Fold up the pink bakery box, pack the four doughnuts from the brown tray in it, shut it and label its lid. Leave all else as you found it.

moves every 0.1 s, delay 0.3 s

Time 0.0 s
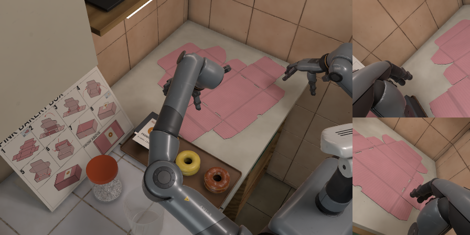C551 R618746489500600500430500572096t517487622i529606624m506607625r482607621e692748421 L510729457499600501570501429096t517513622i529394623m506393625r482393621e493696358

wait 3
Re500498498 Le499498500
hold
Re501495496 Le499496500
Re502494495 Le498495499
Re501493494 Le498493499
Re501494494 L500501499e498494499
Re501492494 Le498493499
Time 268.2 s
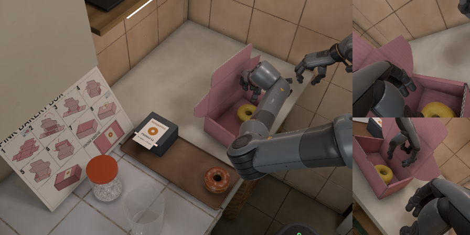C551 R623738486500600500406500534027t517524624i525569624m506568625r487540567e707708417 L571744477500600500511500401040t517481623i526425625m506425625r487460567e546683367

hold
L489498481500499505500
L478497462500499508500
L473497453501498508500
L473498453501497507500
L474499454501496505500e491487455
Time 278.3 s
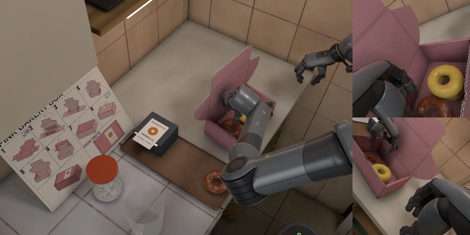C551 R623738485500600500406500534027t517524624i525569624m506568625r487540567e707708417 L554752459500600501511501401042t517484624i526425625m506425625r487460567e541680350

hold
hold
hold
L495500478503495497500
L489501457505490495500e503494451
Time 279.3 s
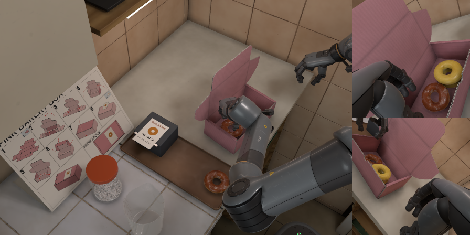C551 R623738486500600500406500534027t517524624i525569624m506568625r487540567e707708417 L550744445504600506522505403040t516482624i526425625m506425625r487460567e539674332

L477510455496493501500
L479516455495493503500
L483520459494494504500
L491514474
L498504492498499501500
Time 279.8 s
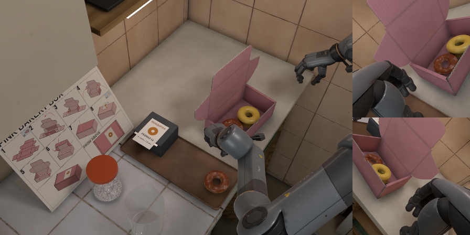C551 R623738486500600500406500534027t517524624i525569624m506568625r487540567e707708417 L536747417504600505538503408040t516482624i526425625m506425625r487460567e543663312

hold
hold
hold
hold
L500513499
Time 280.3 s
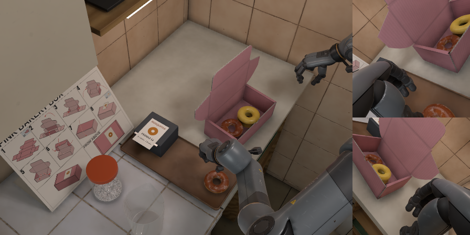C551 R623738485500600500406500534027t517524624i525569624m506568625r487540567e707708417 L533752408501600500542500409040t516482624i526425625m506425625r487460567e546661307

L500525500
L501530500
L500528500t500498500i500501500m500501500
L500523499t500499500e507516504
L501517499e505512504
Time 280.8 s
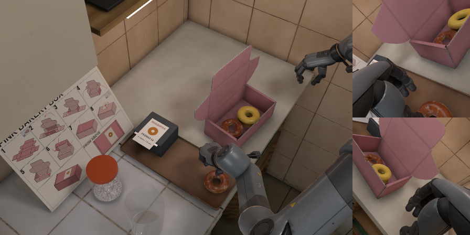C551 R623738485500600500406500534027t517524624i525569624m506568625r487540567e707708417 L533759408501600500542500409040t516482624i526425625m506425625r487460567e547666308

L501514499t500499500i500501500m500501500r500500499e505510503
L501513499i500501500m500501500r500499500e505510502
L501508499r500500501e503506501
Lr500500501e501502500
hold
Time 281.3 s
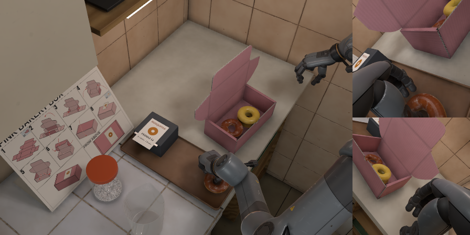C551 R623738485500600500406500534027t517524624i525569624m506568625r487540567e707708417 L533770407501600500542499409038t517480624i526426625m506426625r487460566e551674310

hold
hold
hold
L499499501
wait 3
L500501500
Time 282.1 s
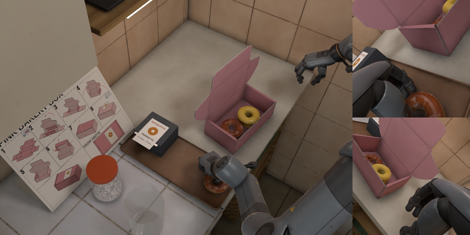C551 R623738485500600500406500534027t517524624i525569624m506568625r487540567e707708417 L533771407501600500542500409037t517480624i526427625m506427625r487460567e552676310

L500503500
L500504500
L500500500
hold
hold
hold
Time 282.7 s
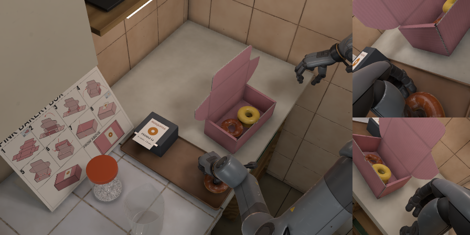C551 R623738485500600500406500534027t517524624i525569624m506568625r487540567e707708417 L533771408500600500542500409036t517480624i526427625m506427624r487460567e552676310

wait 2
Li500501500m500501500
L500499499t500498500r500500499
L500498499
L500498500i500501500r500500498
Li500501500m500501500
Lt500495500i500505500m500505500r500500501
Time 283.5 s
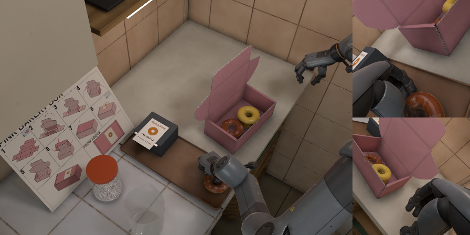C551 R623738485500600500406500534027t517524624i525569624m506568625r487540567e707708417 L533771407501600500542500409035t517480624i526427625m506428625r487460567e552676310

Li499505500
Lt500495500i499506500m500505500
Lt500495500i499506500m500505500
Lm500505500
Lt500499500i500502500m500501500
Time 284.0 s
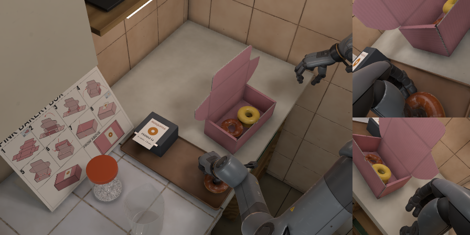C551 R623738485500600500406500534027t517524624i525569624m506568625r487540567e707708417 L533771407501600500542500409027t517475624i525432625m506432625r487460566e551675310

Lt500498499i500502499m500501499r500500499
Lt500497499i500502499m500501499
Lr500500498
hold
Lm500501500
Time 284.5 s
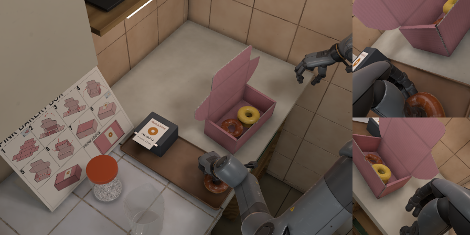C551 R623738485500600500406500534027t517524624i525569624m506568625r487540567e707708417 L533771407501600500542500409020t517473624i525436625m506435625r487460567e551675310

hold
L500499500
L500493500
L500485500
L500475500
L500467499
L500462499
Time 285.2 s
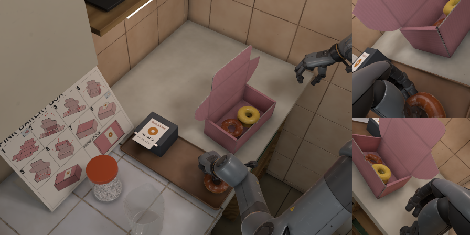C551 R623738485500600500406500534027t517524624i525569624m506568625r487540567e707708417 L533770407501600500542500409018t517471623i525437624m506436624r487460565e551675310

L501460501500500500500
L505462505500502500500
L510465511499505499500
L517469522499509497500
L524473532500512497500
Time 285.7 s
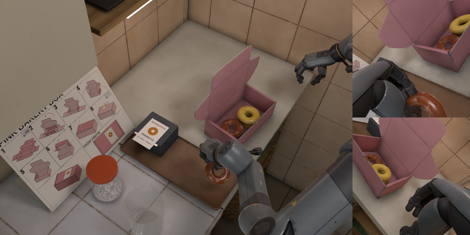C551 R623738485500600500406500534027t517524624i525569624m506568625r487540567e707708417 L533750408500600500542500409018t517471623i525437624m506436624r487460565e546662306

L526476538501513497500
L524478540503513498500
L521482543505513500500e489512528
L519488545506512501500e491518531
L515497547507510502500e495525533
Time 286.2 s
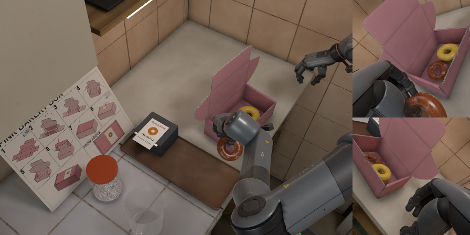C551 R623738485500600500406500534027t517524624i525569624m506568625r487540567e707708417 L544735422504600500524499403017t517471623i525437624m506437624r487460565e540655313

L512507548508509503500
L510515547509508503500
L508519542508507504500
L504513526506504503500
hold
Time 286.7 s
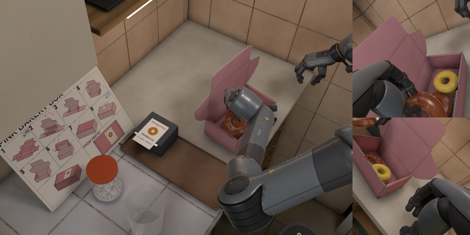C551 R623738485500600500406500534027t517524624i525569624m506568625r487540567e707708417 L553733447502599511504511401017t517471623i525437624m506437624r487460565e536666330

hold
hold
Li500501500
hold
hold
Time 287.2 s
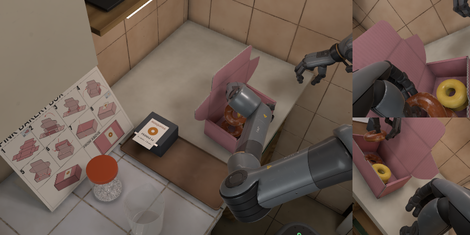C551 R623738485500600500406500534027t517524624i525569624m506568625r487540567e707708417 L554737457500598518499518402017t517471623i525437624m506437624r487460565e539675338

hold
L501516500499500500500
L501531500498500499500
L502535500498500499500
L501529501
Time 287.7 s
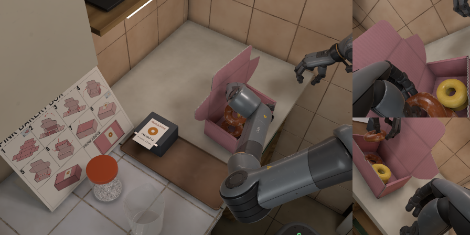C551 R623738485500600500406500534027t517524624i525569624m506568625r487540567e707708417 L554738457499598518499518402017t517471623i525438624m506437624r487460565e539675338

L501525501
L500521502499500500500
L500516505498500500500
L500512508498500500500
L500512509498500500500
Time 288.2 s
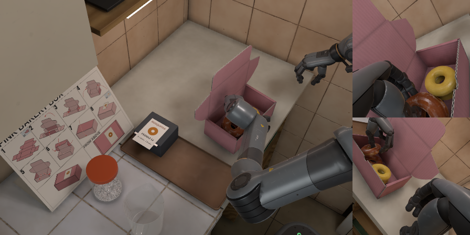C551 R623738485500600500406500534027t517524624i525569624m506568625r487540567e707708417 L555755457501599515499515401017t517471623i525438624m506437624r487460565e543683341

L500512508
L500511506
L501511504
L500509502
L500507502
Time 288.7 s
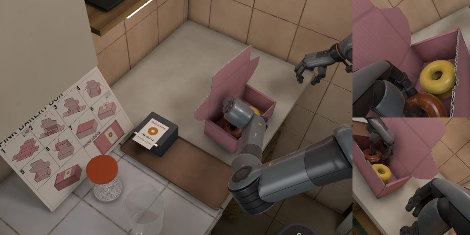C551 R623738486500600500406500534027t517524624i525569624m506568625r487540567e707708417 L555762461501599512499512401017t517471623i525438624m506437624r487460565e545686347

Lt500499500i500499500
L500501501t500502500i500497500m500498500r500500501
Lt500504500i501495500m500496500r500500502
L500499500i500495500m500495500
Lt500503500m500497500
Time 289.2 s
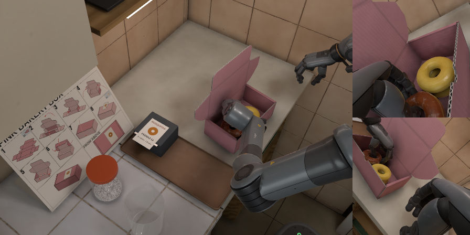C551 R623738485500600500406500534027t517524624i525569624m506568625r487540567e707708417 L555766462501599512499512401017t517471623i525437624m506437624r487460565e547688350

Lt500503500i500497500m500497500
Li500497500m500498500
Li500498500m500498500
L500499500
Lt500502500i500498500m500498500
L500495500
L500490500t500502500
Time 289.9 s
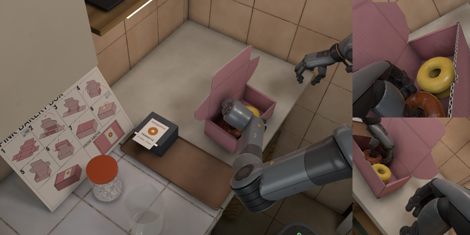C551 R623738485500600500406500534027t517524624i525569624m506568625r487540567e707708417 L555765462501599512499512401030t516476623i526430625m506430624r487460567e547688350

L500481499m500499500
L500472498t500503500i500497500m500497500
L500459495501500500500t500503500m500497500e485480488
L500454492503500500500e484478484
L500469494
